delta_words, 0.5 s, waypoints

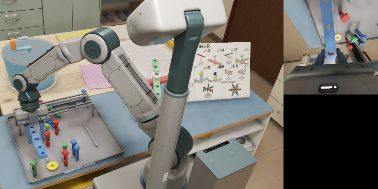R -298 938 910, 18 93 -33, 91 -2 42, 38. Base. Camera 1901, 6 60 80, 99 -10 0

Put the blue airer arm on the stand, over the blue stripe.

R right 110 up 98 away 60 tipaway 7 ccw 23 tipleft 7 close 12 B500500500
